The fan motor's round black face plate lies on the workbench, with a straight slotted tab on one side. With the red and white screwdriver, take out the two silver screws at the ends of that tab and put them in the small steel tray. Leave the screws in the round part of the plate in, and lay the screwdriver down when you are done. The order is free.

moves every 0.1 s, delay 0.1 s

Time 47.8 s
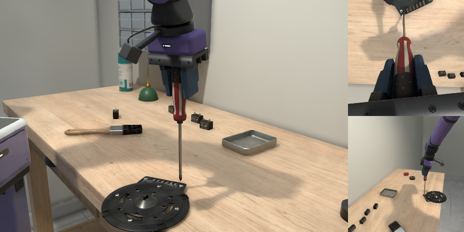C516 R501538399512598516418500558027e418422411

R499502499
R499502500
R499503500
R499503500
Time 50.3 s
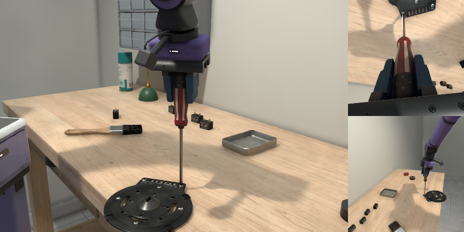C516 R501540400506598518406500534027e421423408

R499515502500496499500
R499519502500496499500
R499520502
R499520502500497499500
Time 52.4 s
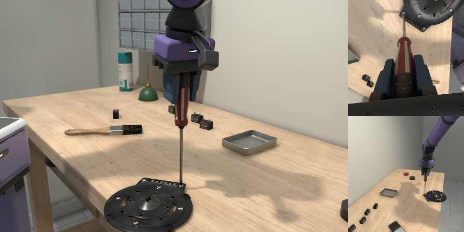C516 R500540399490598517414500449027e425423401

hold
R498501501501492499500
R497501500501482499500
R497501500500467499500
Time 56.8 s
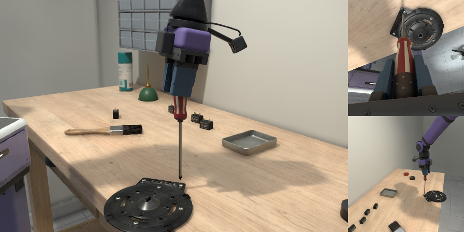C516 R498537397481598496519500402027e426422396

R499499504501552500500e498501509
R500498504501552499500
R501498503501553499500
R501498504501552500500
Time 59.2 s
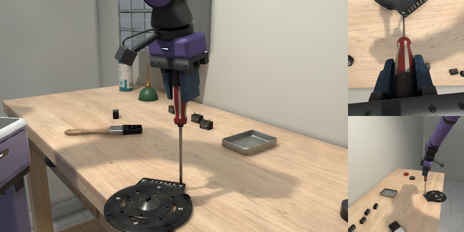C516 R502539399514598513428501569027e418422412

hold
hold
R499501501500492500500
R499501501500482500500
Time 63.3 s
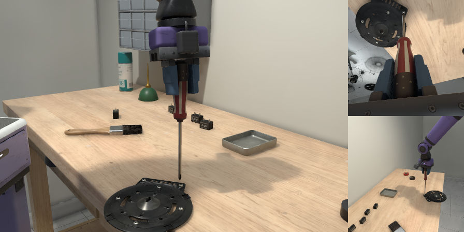C516 R501536395504598481598500520027e423418387

R495499501501552500500
R496499501501552500500
R496499503500552500500
R496499504501553500500e504505512
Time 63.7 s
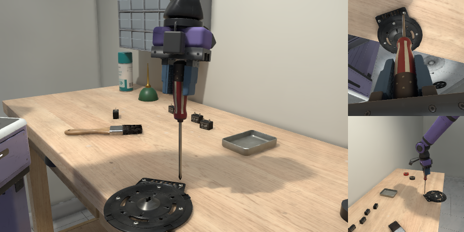C516 R499537396490598485583500445027e425421391

R496499503501553500500
R497499503501551500500
R498499504501552500500
R498499504501552500500
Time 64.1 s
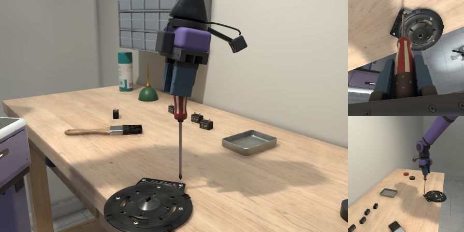C516 R498537398481598499510500401027e426422395

R499498504501552500500
R500498504501552500500
R501498504501553500500
R501499504500553500500e494498511
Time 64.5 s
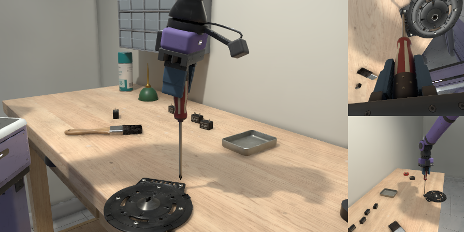C516 R498536399484598511444501417027e424421397

R501499502500552500500e492498512
R502499502501551499500e491498511
R502498501501551499500
R502498501500552500500
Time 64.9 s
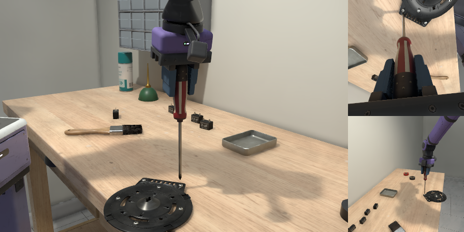C516 R500537400499598519400500490027e421420402

R501499501500552500500
R502499500501552499500
R501498499501548499500
R500498499500531500500
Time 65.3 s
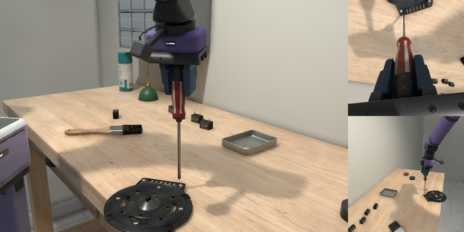C516 R501536400512598515421500561027e416420409

R499499500
hold
R499499500500500500500
hold
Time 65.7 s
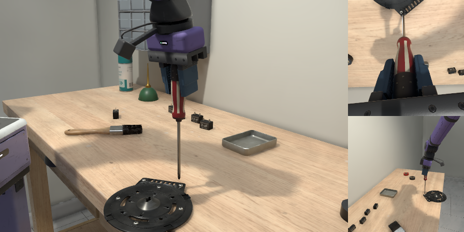C516 R501537400513598513428500569027e416421411

hold
R500499498
R501501496
R501502496
R500503498
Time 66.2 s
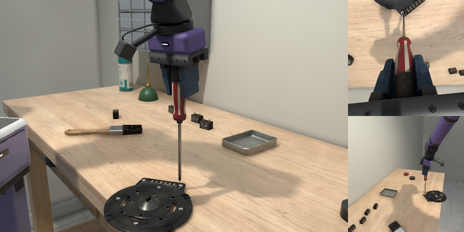C516 R502537399513598513428500569027e417421411

R499502499
R498502500
R499502500
R499503500
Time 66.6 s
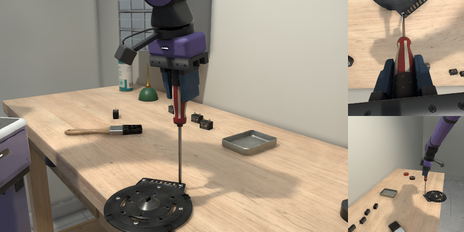C516 R502539399513598513428500569027e418422411

hold
hold
hold
R499501501500492500500
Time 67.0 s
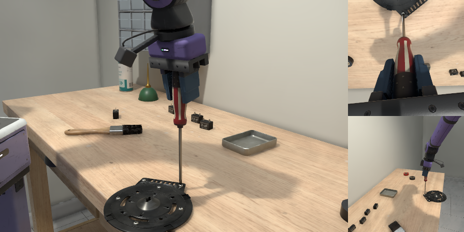C516 R502539399513598514428500569027e418422411

R499501501500482500500
R498501501499467500500
R496501501499454500500e510501484
R496501501499448500500e511502484
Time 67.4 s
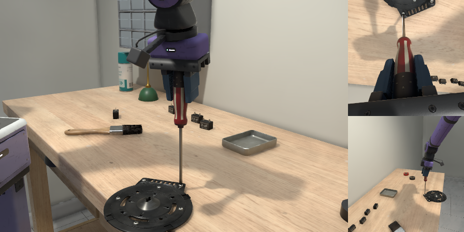C516 R501539399506598518405500530027e421421405

R496501501499445500500e511502485
R495501500500445499500e510503486
R495501499500445499500
R496501499500445499500
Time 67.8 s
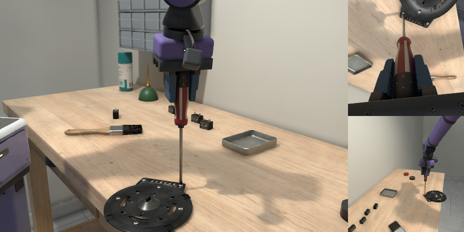C516 R499539399491598516412499453027e425422400

R497501498500445500500
R498501498500446499500
R498501497501446499500
R498501497501445499500
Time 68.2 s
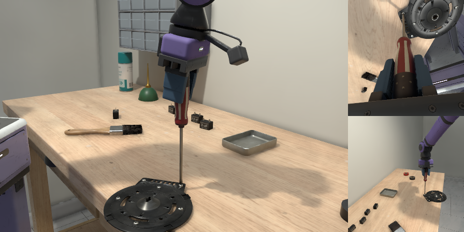C516 R498539398481598503484499401027e427423396

R499501498501446499500
R500501498500446499500
R501501498501445500500
R501501498501446500500e498498494
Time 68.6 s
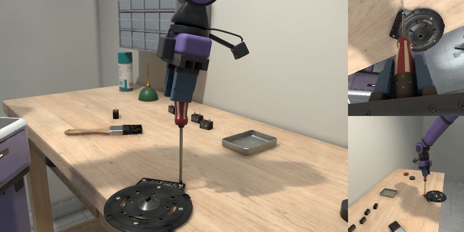C516 R499539396483598489551499414027e427423393

R502501499501445500500e497496493
R502501500501446500500e496496490
R502501500501446500500e496495487
R502501500501446500500e495495485
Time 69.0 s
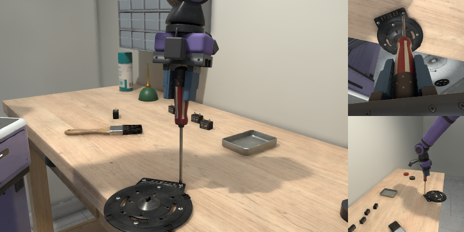C516 R500539395497598480599500488027e425421390

R503501501501445500500e496495484
R502501502501445500500
R502501503501446500500
R502501503501445501500
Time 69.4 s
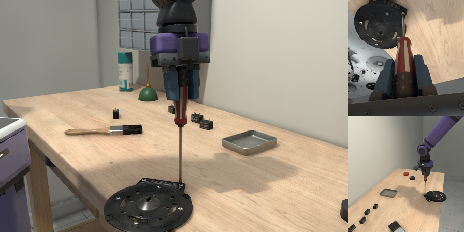C516 R502539396512598484578501563027e423418383

R501501504501449501500
R500501503501467500500
hold
hold
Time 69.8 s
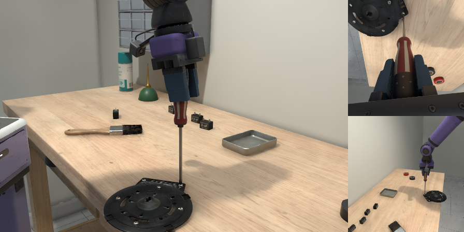C516 R502539396516598489548501588027e423418376

hold
R498496500
R498491498501502500500
R498491497501514500500
R497494498501528500500
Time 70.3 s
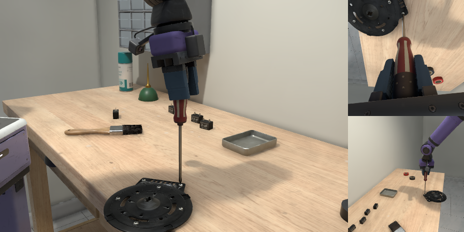C516 R502537396515598490555500583027e421417376

R496497499500541500500
R497498499500548500500
R496499500500551500500
R495499500500552500500
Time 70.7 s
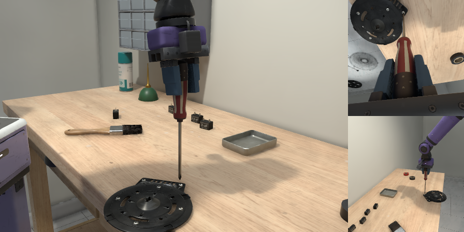C516 R501536395507598483592500538027e422418383

R495499501501552500500
R495499501501552500500e506505515
R496499501501551500500e505505514
R496499503501551500500
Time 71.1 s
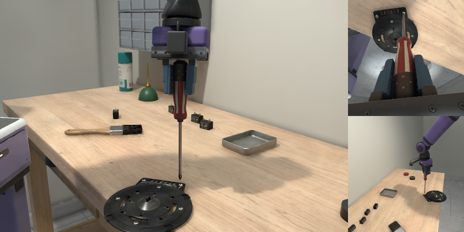C516 R499536396491598484589500453027e424420390

R496499503501553500500
R496498503500552500500
R497498504500552500500
R498499504501551500500
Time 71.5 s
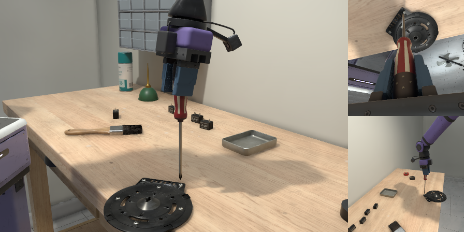C516 R498536397483598493538500408027e425421393

R499499504501552500500
R499499504501552500500
R499499504501552500500
R500499504501551499500
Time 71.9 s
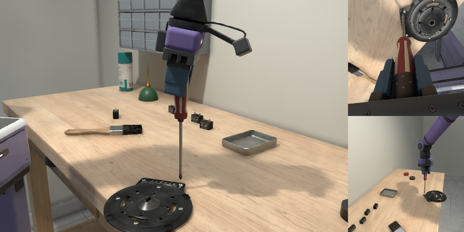C516 R498536399482598507461500408027e425421395

R501498503500552499500e493498510
R501498502501552500500e493498512
R502498502501551500500
R502499502501552499500
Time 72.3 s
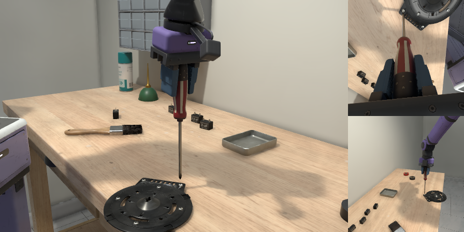C516 R499536400494598518404500471027e422420399

R502499501500552499500
R502498500500552500500
R502498500501552500500
R501499499501548499500
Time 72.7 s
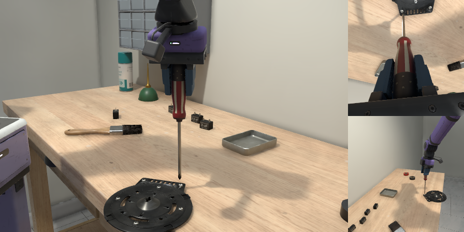C516 R500536401507598517408500538027e417420406

R500499499500530499500
hold
hold
R499498500500500500500
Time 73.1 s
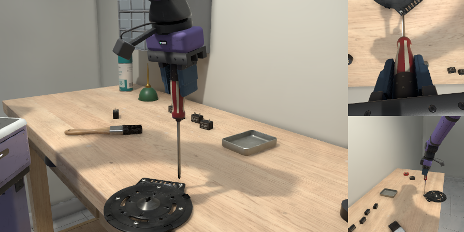C516 R501536400513598513428500569027e416420409

hold
hold
R500500498
R502502496
R501503496
